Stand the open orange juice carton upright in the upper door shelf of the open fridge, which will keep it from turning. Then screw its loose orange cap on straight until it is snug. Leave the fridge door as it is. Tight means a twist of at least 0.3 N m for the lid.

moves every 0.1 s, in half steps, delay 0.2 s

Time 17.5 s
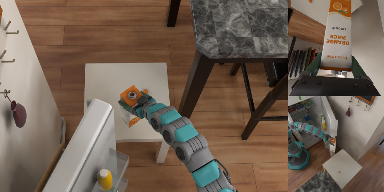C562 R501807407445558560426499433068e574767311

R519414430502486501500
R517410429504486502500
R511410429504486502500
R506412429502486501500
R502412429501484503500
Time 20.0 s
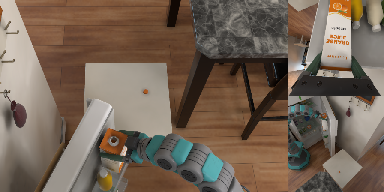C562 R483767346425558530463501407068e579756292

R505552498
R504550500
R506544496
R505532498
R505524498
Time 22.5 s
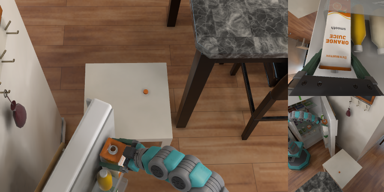C562 R483789346425559530463500407080e580760285

R525452491
R536432487
R549426492499494502500
R562434502499482502500
R572456515498470499500
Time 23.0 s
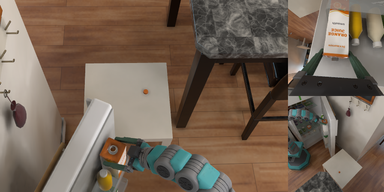C562 R491775344425559530464501407080e586755285

R573480527498464499500
R569508538499468502500
R564544544499476502500
R551570548
R538588549502502501500e531520513
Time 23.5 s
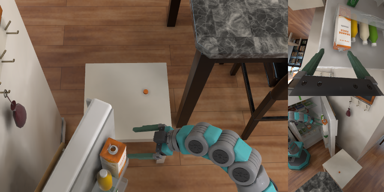C562 R508772351419558510488500401080e604753303

R528594547501510503500e522522500
R522596546501514503500e518524503
R517598551500518500500
R513596556500518500500
R513592562500518500500
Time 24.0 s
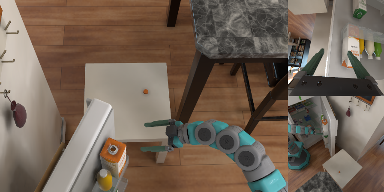C562 R516797364418555513484500401080e611760307

R510588569501520498500
R507584575501520498500
R504578582501520498500
R501572590501518498500
R498566592501518498500
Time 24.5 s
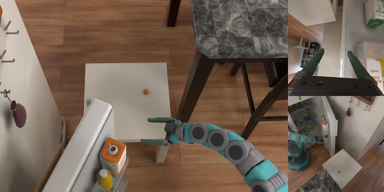C562 R518821382421555526468499405080e611769320

R497564594501518498500
R496564596502518496500
R499562595501520498500
R500562593500520500500
R504562593501520498500
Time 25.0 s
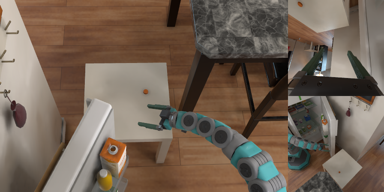C562 R517839407426557537455500411080e603778339

R509566591501520498500
R513568588502522501500
R516572585502522501500
R518574581500522500500
R522574581501524498500
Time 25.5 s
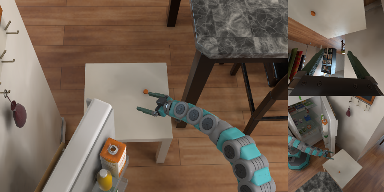C562 R518858432434558549440499420080e597791356

R523576579503524499500
R524576577502522501500
R524580576502522501500
R520582571502520501500
R516584565503518499500
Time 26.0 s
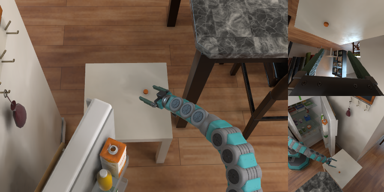C562 R524879454445558560426499432080e592808371

R510580559503516499500
R501574539502512501500
R496552524
R497534512
hold
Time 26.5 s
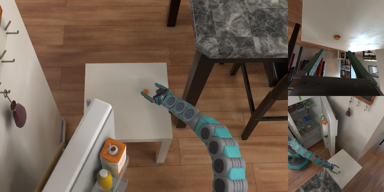C562 R526901469452558566419500442080e586828379

hold
hold
hold
R500498500
R500498500500500500466
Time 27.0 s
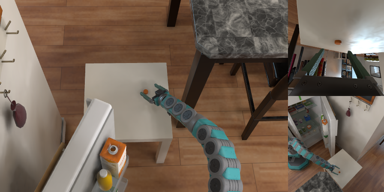C562 R525904470453557567418500443080e585830379

R497504501
R494512504
R491520507
R490526509
R489528506
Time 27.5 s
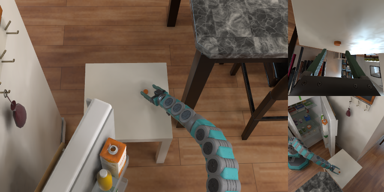C562 R524908471453558567418500442051e583833379

R492524508e481524503
R496516505e485520505
R498510504
hold
R499500497
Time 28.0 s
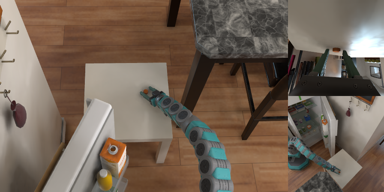C562 R522913473453557567418500442046e579839380

hold
hold
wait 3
R498498499
hold
hold
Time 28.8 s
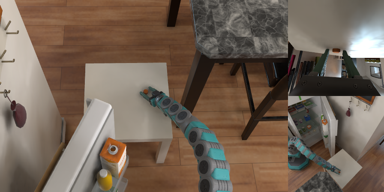C562 R522913473453557567418500443046e578840380

R501498498
hold
R501498498500500500460
R500498500500500500460
R500498500500500500460
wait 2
R501498498500500500461
hold
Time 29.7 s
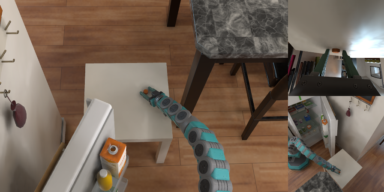C562 R522914473453558567418500443034e578840380

hold
R501488498
R502470494
R500446485500498500500
R497424471500492500500
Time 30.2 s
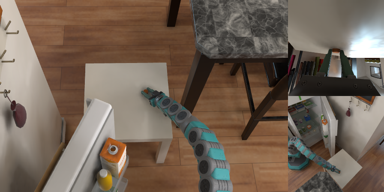C562 R522912472453558567418500443026e579837380

R494414454500488500500
R489408443499484502500
R486408435497482501500
R486408435498480499500
R482414429498478499500
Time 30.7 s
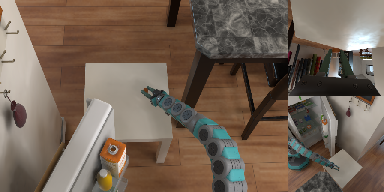C562 R520891461447557563423500436026e587815374

R482412429498478499500
R483412428498478499500
R482412425497478501500
R481412427499478502500
R481412427499478502500
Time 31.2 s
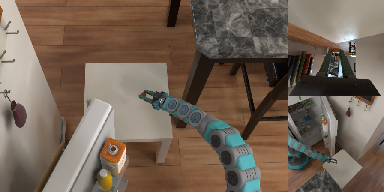C562 R515865440436557552437501422026e592796361

R482408429500478500500e506442450
R484410430498478499500
R483408432497478501500
R483406432499478502500
R485408433499478502500
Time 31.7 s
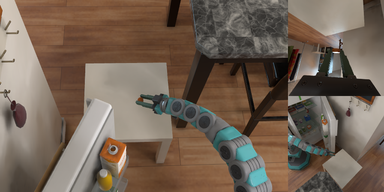C562 R511843423429557541451501413026e595781347

R487404434499478502500
R488400436499478502500
R488402436499478502500
R488404436499478502500
R489404434499480502500
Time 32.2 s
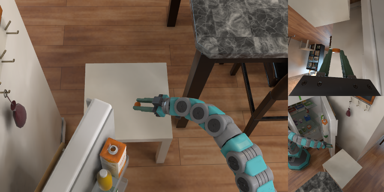C562 R507816404422557525470501405026e597770336

R489406434499478502500
R487406434499476502500
R485412428499474502500
R483414421499474502500
R483416417499472502500
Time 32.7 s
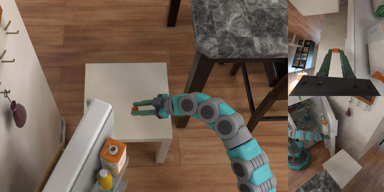C562 R504793388419557511487501401026e597763331

R481424412498468499500
R477432406498464499500
R476444398499462502500
R469456398499462502500
R463466402499464502500
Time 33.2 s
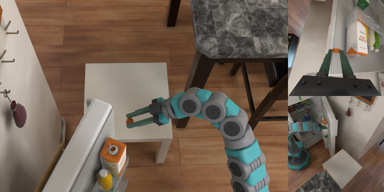C562 R499773364419558489514500401026e591761333

R459486422498472499500
R464502448498484499500
R471506470499492502500
R482506486
R490504493
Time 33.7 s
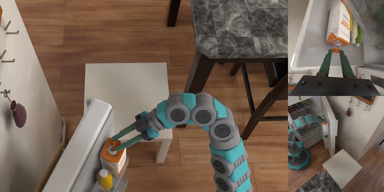C562 R489769344424558470536500407026e580763334

R497502497
hold
hold
hold
hold
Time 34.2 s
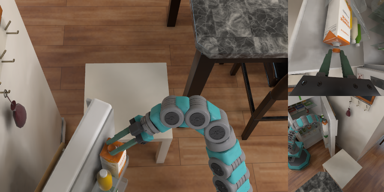C562 R487770343424557470537500407026e580763334

R504498500
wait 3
R506504502
R507510505
R506508502
R502502501
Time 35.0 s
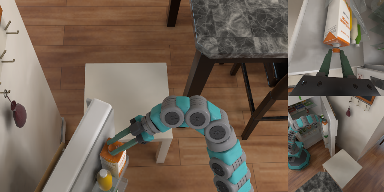C562 R487771343424557469537500407026e581763333

R502502501
hold
R503502499
hold
hold
